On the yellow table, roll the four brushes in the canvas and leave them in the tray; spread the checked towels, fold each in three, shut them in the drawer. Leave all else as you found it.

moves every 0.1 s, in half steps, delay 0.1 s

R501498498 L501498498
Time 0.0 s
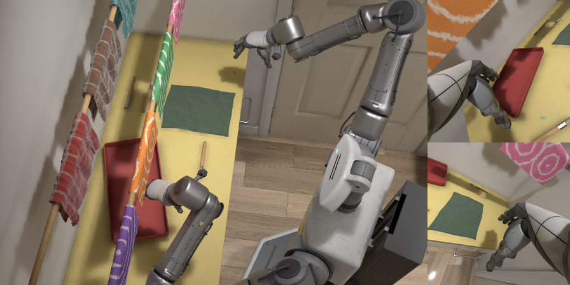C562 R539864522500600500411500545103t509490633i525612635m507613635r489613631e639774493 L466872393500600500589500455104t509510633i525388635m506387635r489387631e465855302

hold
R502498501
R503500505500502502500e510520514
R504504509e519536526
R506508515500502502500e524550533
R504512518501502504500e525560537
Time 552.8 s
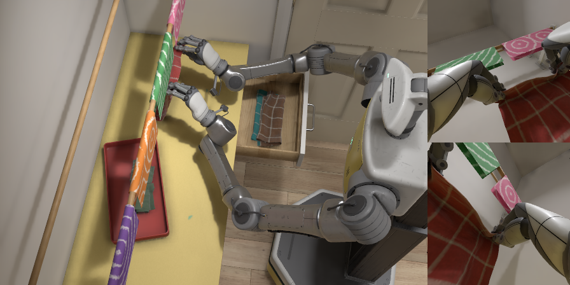C562 R474865538411510545490401504000t518546634i527555636m506553637r489552631e606879534 L469865493414511549508599493000t518454635i527445636m509446637r488449631e536876382

Rt503528487 Lt503471486e458448504
Rt503528487 Lt503471487e466456506
Rt503528487 Lt503471487
Rt503528487 Lt503471487
Rt503528487 Lt503471486
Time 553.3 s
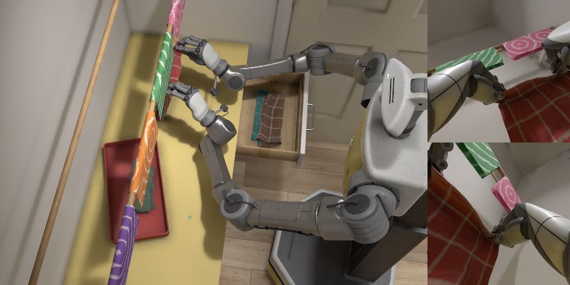C562 R474865538411510545490401504000t518546634i527555636m506553637r489552631e606880534 L469865493414511549508599493000t518454635i527445636m509446637r488449631e527866382

Rt503528487 Lt503471486
Rt503528487 Lt503471486
Rt503528487 Lt503471487
R507502496500500498500t503528487 L507502496500500498500t503471487
R518506496497500495500t503528487 L517508494497500495500t503471487
R530516495493500489500t503528487 L529516491495500489500t503471486
R539522493492500485500t503528487 L540524488492502485500t503471486
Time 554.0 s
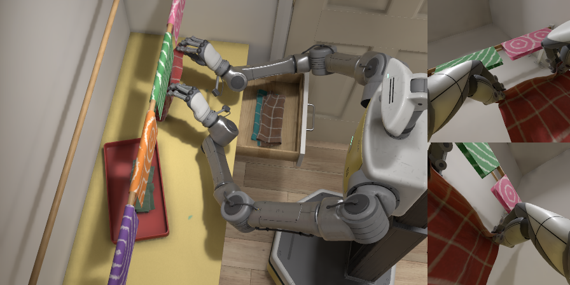C562 R476866537412514545487401505000t518546634i527555636m506553637r489552631e607880535 L471866492414514549511599491000t518454635i527445636m509446637r488449631e527867381

R545528491492500483500t503528487 L545530489492502483500t503471486
R548530493490500484500t503528487 L545532489492502483500t503471487e514524482
R546534493490500484500t503528487 L545532491492502483500t503472487e517522484
R544534494490500484500t503528487 L543534490492500483500t503472486e517524486
R542534494492502483500t503528487 L543536490492500483500t503472486
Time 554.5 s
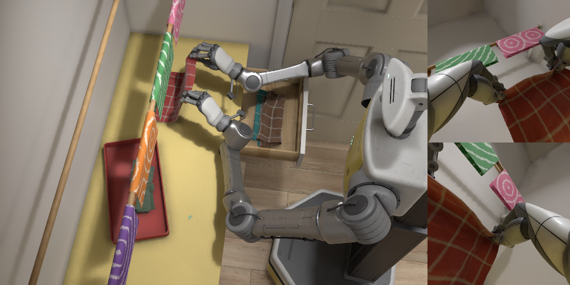C562 R488875536415530543473405513000t518546634i527555636m506553637r489552631e620884534 L482875490418530549526595484000t518454634i527445636m509446637r488449631e531873375

R542534494492502483500t503528487 L541536490492502483500t503472486
R540536495492502485500t503528487 L539536491490502484500t503472487
R540538495492502485500t503528487 L539538491490502486500t503472487
R538540495492502485500t503528487 L539540493490502486500t503472487
R538540497492502485500t503528487 L539540491492502485500t503472487
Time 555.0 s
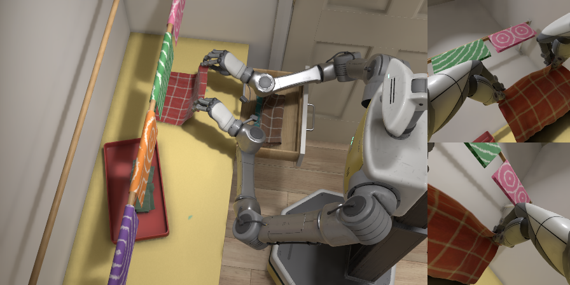C562 R498886535421545541460411521000t518547634i527555636m506553637r489552631e632888533 L492886488424545547538589476000t518454634i527445636m509446637r488449631e536880371

R538540497492502485500t503528487e532498503 L537540491492502485500t503472487e517516492
R538540495492502483500t503528487e532496503 L539540491490502486500t503472487e515514492
R538538495494500485500t503528487 L539538493490502486500t503472487
R538538495494500485500t503528487 L539538493490502486500t503472487
R540538495492502485500t503528487 L539538493490502486500t503472487
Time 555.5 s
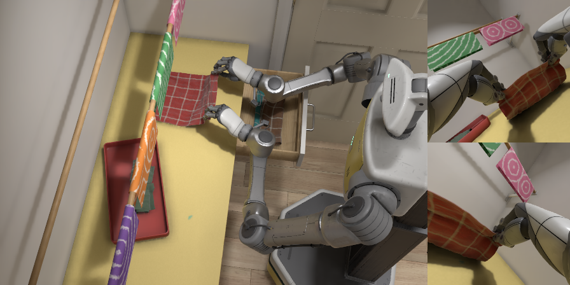C562 R508898534428558538448419527000t518547634i527555636m506553637r489552631e641888532 L503898487432558544549581468000t518454634i527445636m509446637r488449631e542885369

R540536495493502487500t503528487 L539538493493502487500t503472487
R542536494493502487500t503527487 L541538492493502487500t503472487
R540536497493502487500t503527487e528492504 L541538492491502488500t503472487e518514498
R542538494494502485500t503527487 L541538492491502488500t503472487e516512500
R542536494494502485500t503527487 L541536492491500488500t503472487e519514502
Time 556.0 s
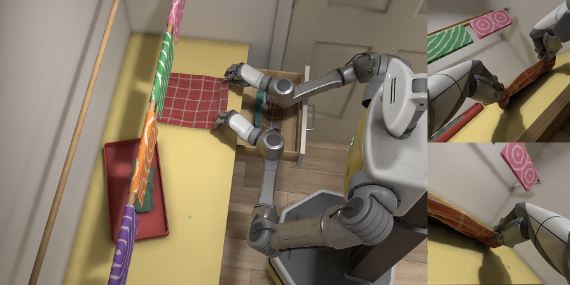C562 R519908533436569534440428533000t518547634i527555636m506553637r489552631e650887532 L513908486440569540557573462000t518454634i527444636m509445637r488449631e548890368

R536532496495502489500t503527487 L537532493493500487500t503472487
R528524497496502491500t503527487 L530522495494500491500t503472487
R518514498497500495500t503527487 L518512496497502495500t503472487
Rt503527487 L507504496t503472487
Rt503527487 L501500496t503472487
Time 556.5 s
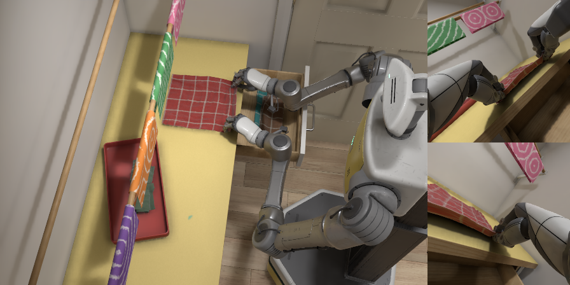C562 R527915532442575531434434536000t518547634i527556636m506553637r489552631e656886532 L521915485446575537562566458000t518453634i527444636m509445637r488449631e552893368

Rt503527487 Lt503472487
Rt503527487 Lt503473487
Rt503527487 Lt503473487
Rt503527487 Lt503473487
Rt502521490i495486494m500494495r500503501 Lt502479490i495514494m497508494r500496501
R500496500t499500497i498503499m501511499r500514502 L500494498t499500497i498494500m498492498r500487501
R500494500t496478500i499522500m500520499r500525502 Lt496522500i499478500m499475500r500475502
R500492500t495470501i499526500m499527500r500525500 L501492498t495529501i499477500m499477500r500475500
R503494497t495471501i499520499m499520499 L505494497t495528502i499481499m499483499r501484499
